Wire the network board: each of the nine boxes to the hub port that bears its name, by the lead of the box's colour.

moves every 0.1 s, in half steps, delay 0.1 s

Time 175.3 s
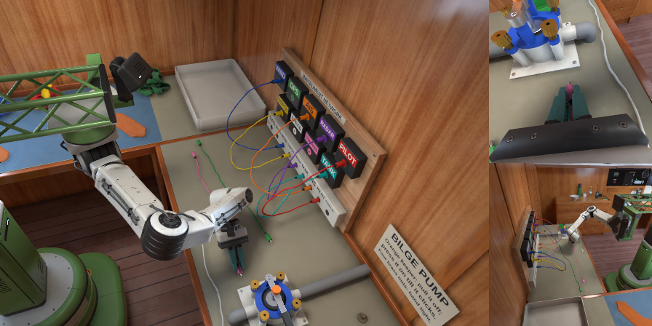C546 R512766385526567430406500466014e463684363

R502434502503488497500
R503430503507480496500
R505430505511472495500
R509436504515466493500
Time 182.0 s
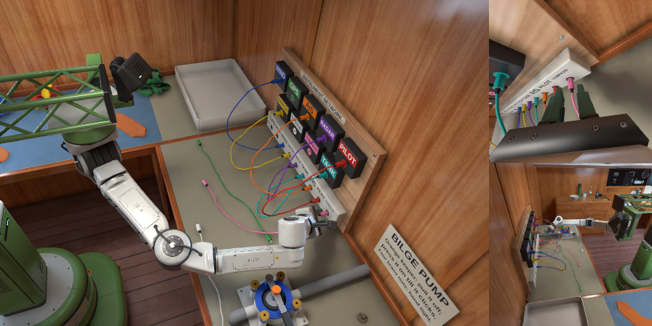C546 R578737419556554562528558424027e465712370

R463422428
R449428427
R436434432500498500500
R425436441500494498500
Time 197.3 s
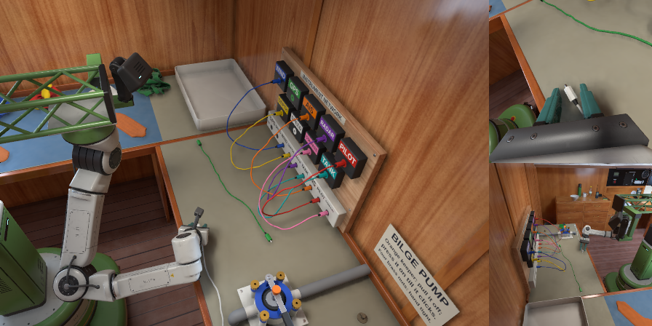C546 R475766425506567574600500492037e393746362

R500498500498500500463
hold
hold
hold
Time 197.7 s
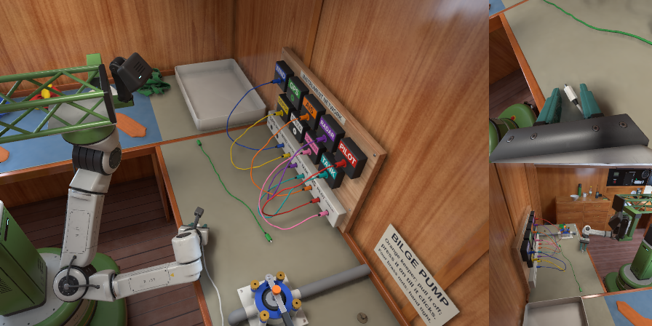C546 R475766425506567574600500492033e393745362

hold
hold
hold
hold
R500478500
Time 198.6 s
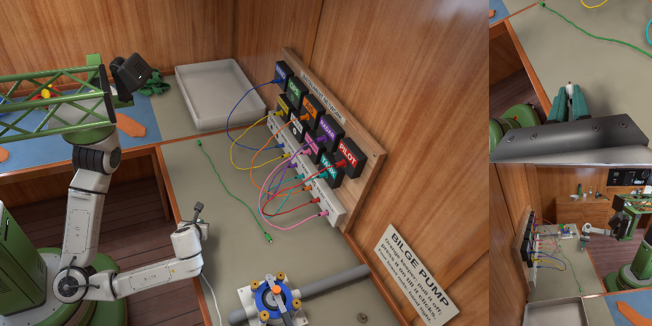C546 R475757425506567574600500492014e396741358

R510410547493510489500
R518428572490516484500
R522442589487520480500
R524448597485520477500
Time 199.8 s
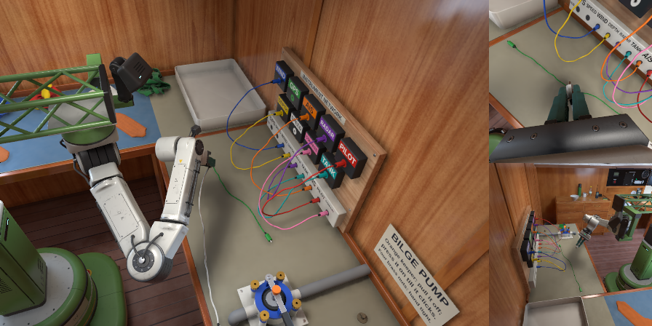C546 R484724465547574549588466468014e453707359

R506492525497504495500e537346508
R505492523495504495500e533346517
R505492523495504495500e534392531
R504492536494508493500e556414565
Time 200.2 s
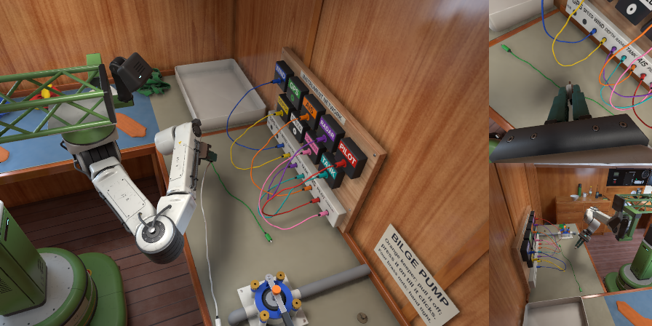C546 R485722471552573545585461466014e462682362

R508488562491514488500e593416621
R513484585488516482500e610426672
R514486597485518481500
R514488599485520479500
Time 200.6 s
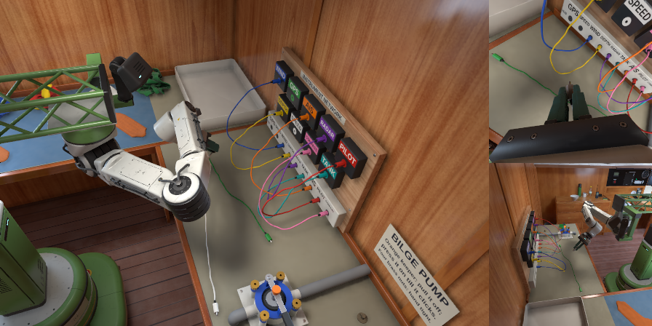C546 R487720483561571536579452462014e479665385

R513490604485520479500
R509492607483520479500
R510492608483520477500
R510492610483520477500
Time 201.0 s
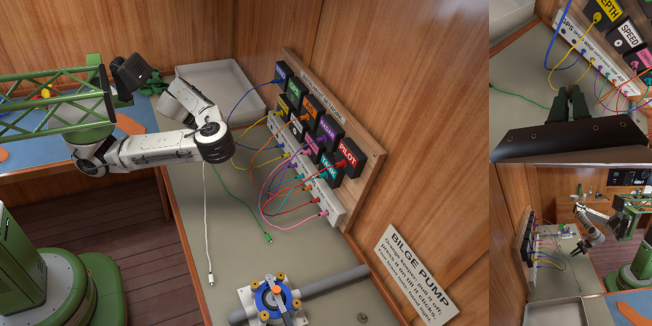C546 R490718504575564518564436457014e491659427

R510494610483520479500e465482672
R508496609485520479500e451484658
R511504604485522477500e441498650
R517522597482522475500e434516644
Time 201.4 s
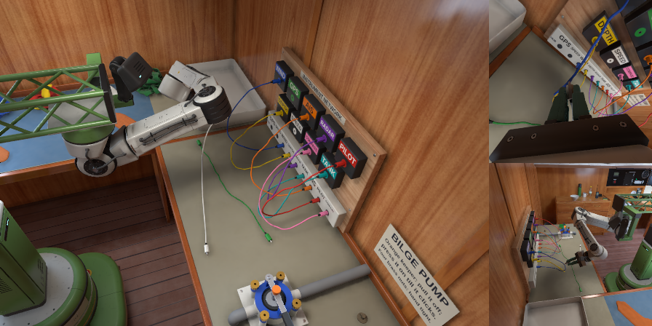C546 R492717527586552499546422457014e485656464

R524546581480522476500e429530633
R532568562480522476500e432554618
R547578547483520479500e441568595
R563578535485516481500e456582569
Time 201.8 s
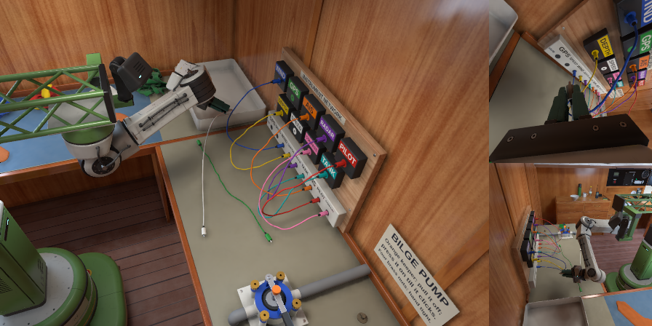C546 R498725545591534477524410463014e471663492

R585560522491510488500
R603540512495504495500
R608528488
R602532463e543526462
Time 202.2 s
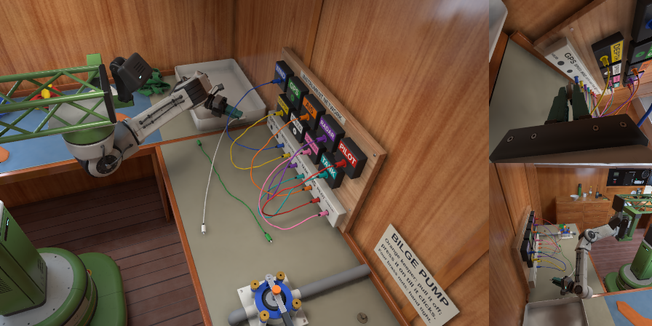C546 R514737550592522467511406468014e465677502

R595536438
R586538426
R573534432
R562526447
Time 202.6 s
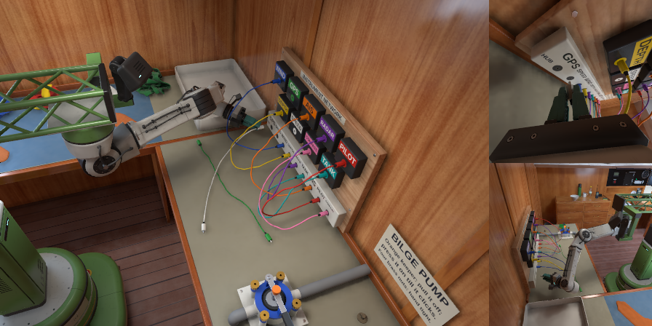C546 R534744540592522467511406468014e474681493

R540514469
R521508483
hold
hold
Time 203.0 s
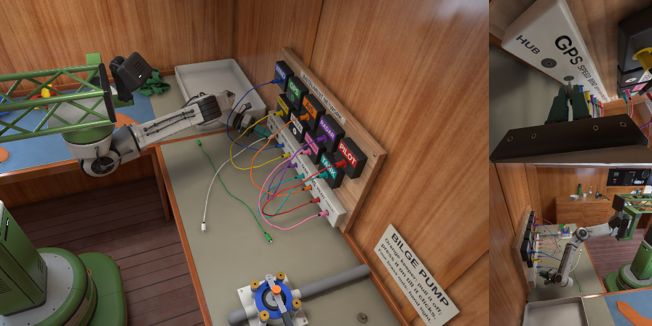C546 R543748532592523467512406468014e478682487

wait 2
R500498502
R503500503
R507500505
R509500504
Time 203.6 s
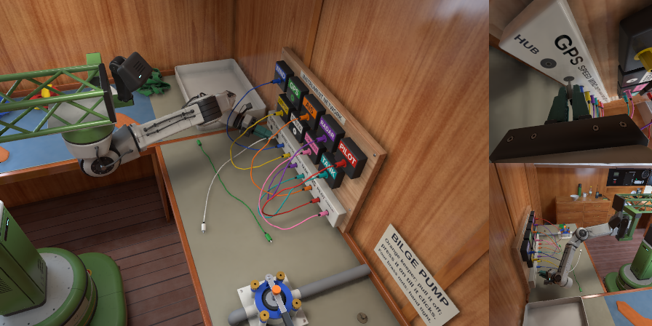C546 R544748532592523467512406468014e478683487

R511498502
R511500502
R513500503
R513500505500500500500
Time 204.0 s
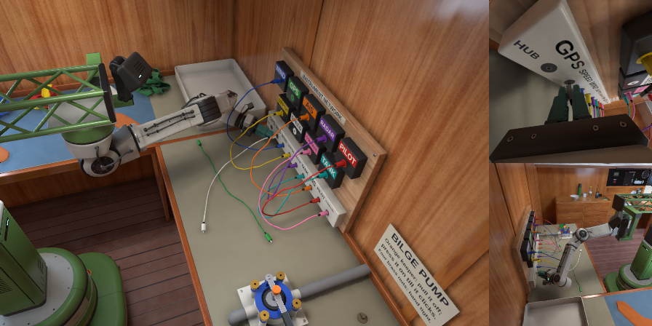C546 R545748533592523467512406468014e478684488

R515500505
R520500506
R522500507
R524500507
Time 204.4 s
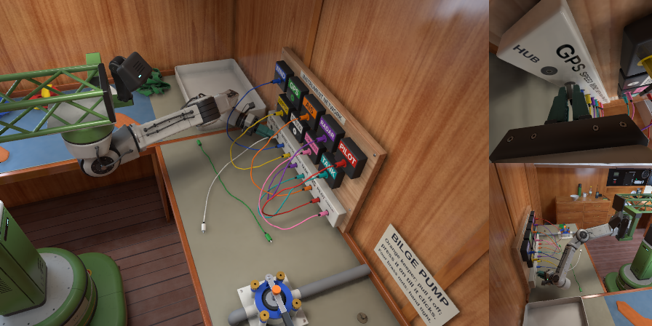C546 R546748533591523465511406468014e477685489

R524500507
R502500500500498500500
hold
hold
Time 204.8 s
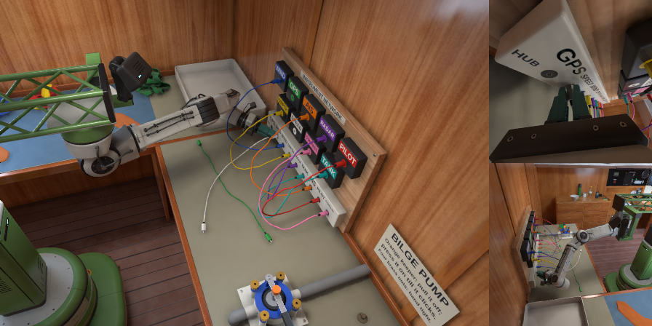C546 R547748534591523465511406469014e476686489

hold
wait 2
R500500498502498500513
hold
hold
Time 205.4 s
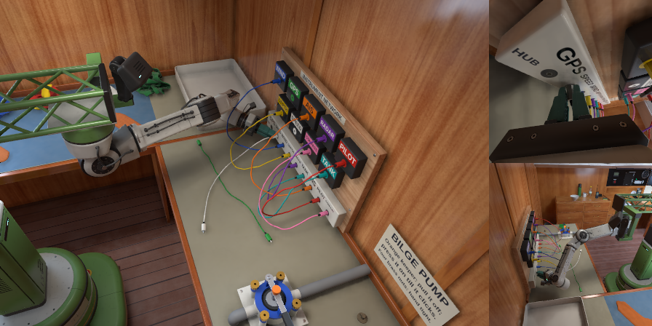C546 R547748534591523466511406468014e477685489

hold
hold
R500498500
R493496504
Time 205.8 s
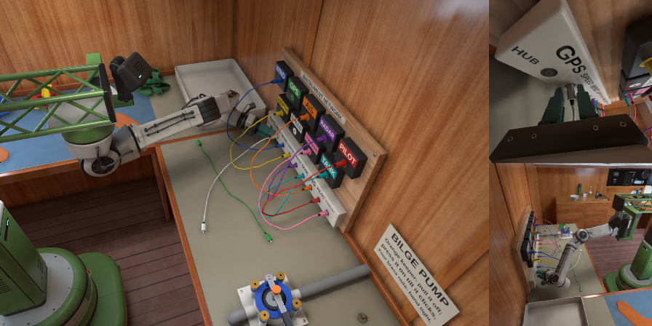C546 R547748533591523466512406468027e477685488

R475492510
R451486521500498500500
R428478535
R415472550
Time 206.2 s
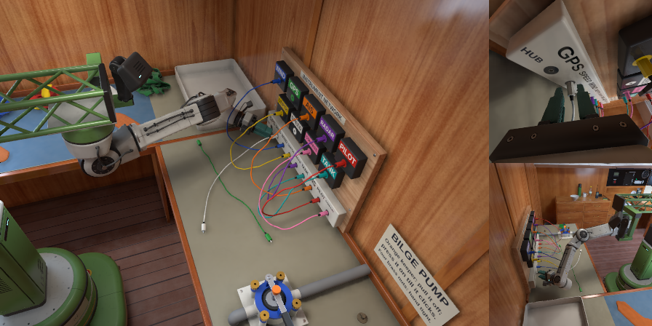C546 R542746535592523467512406468027e476683490

R415468562
R415468562
R408472547
R398478523502502500500
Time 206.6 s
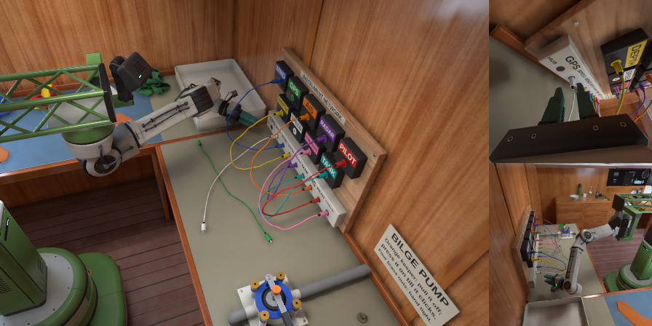C546 R524740547592523467512406468027e469680498

R393486497504504499500
R397490480507510496500
R411496467515518495500e479484517
R423498460521524491500e466470524
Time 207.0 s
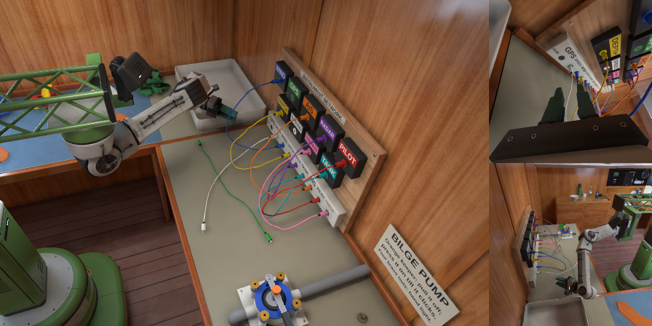C546 R503737548591523465510407465027e464676502

R433498456523528491500e464464522
R440500452525530490500e471466515
R449500446525530490500e479470509
R460498439527530492506e495470497
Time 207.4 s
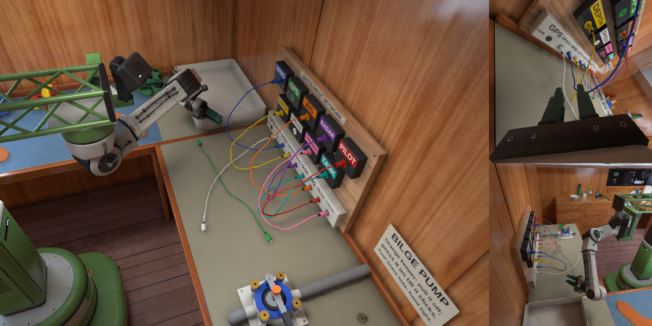C546 R488737540585524453497413450027e458670506

R469500433527530492500e509472486
R480500427525532492500e523476474
R488500421525530490500
R495500415525530490500
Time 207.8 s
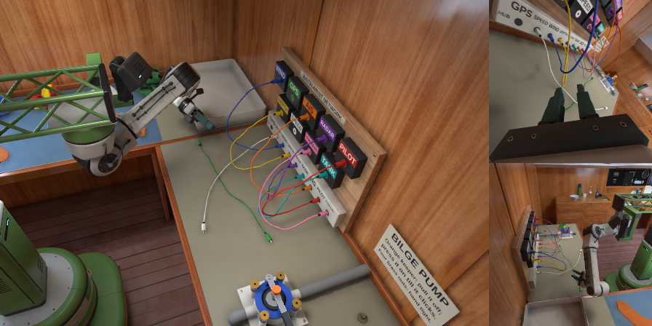C546 R481737526576529442480425437027e459664504

R499500414526530490500
R499498414527530492500
R499500414525530492500
R497500415525530492500
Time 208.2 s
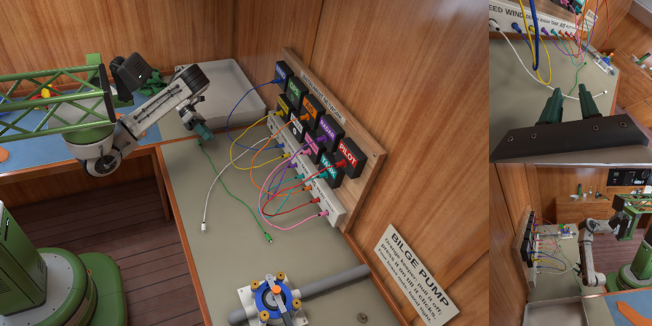C546 R480736509565536433462439430033e468659493

R497500415525530490500
R500498416525528490500
R500500418525528490500
R498500416525528492500
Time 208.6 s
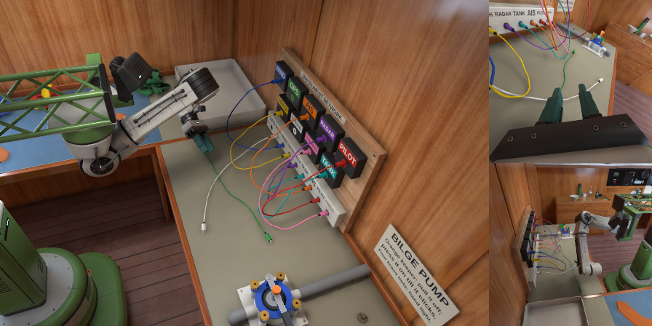C546 R480737491553545428444455430033e476654480

R498500416525528492500e532480413
R498498418525528492500e535490402
R498500418525530490500e530490397
R498500418525530490500e526496388
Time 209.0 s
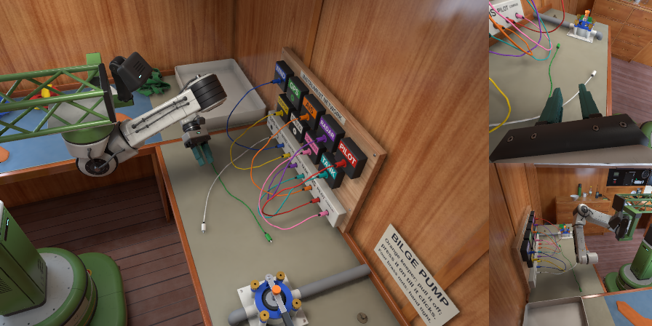C546 R479737474542555428428472436033e483649461

R499500420525528492500e516492386
R499500420523528493500e509492383
R499500420523528491500e503498376
R501508422523526491500e495502378
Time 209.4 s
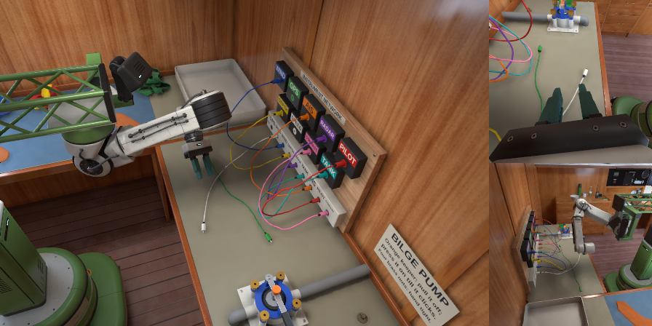C546 R479737457531566431415487449033e487647437

R500524428521522493500e495518386
R501536442515518495500e501540405
R502540465510510498500e509564432
R502536481504504499500e517602437
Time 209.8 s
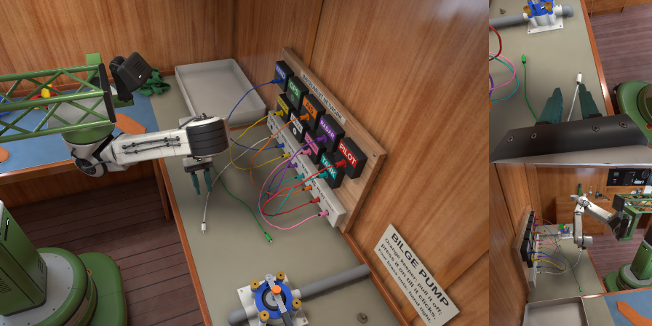C546 R479741442524574437407498463033e486651414

R503534487e514598452
R502528491500502498500e508560474
R502516498500500498500e505524493
R500506498
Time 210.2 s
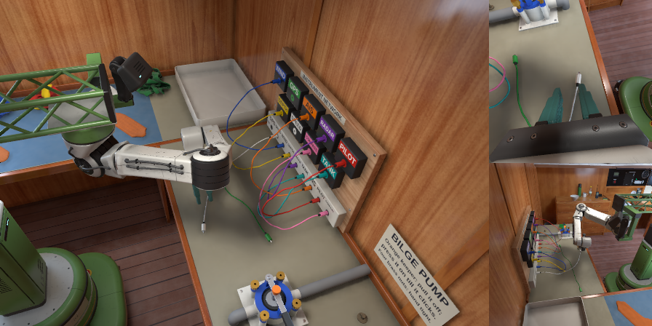C546 R480748439523575438406500465033e489668404

hold
R500500500
hold
hold
R498510490
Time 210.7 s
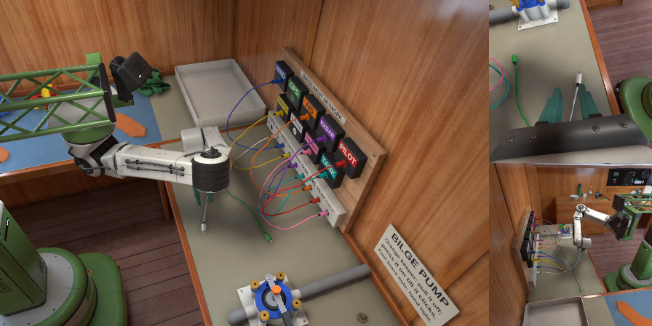C546 R480749439523575438406500465033e489669404

R497522478500502500500
R497540460500504500500
R499554449500506500500e488536456
R499558449500506500500
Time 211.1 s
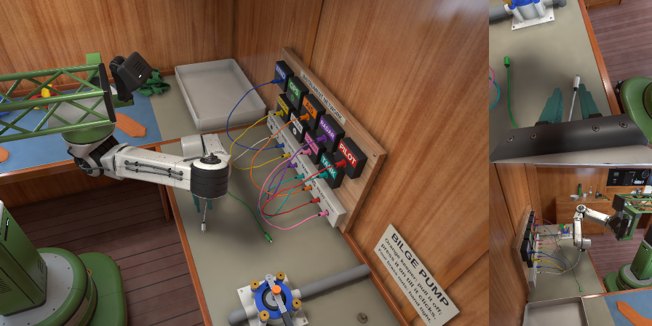C546 R480755433522575438406500467033e488672400

R499554459
R498540474
R499528486
hold
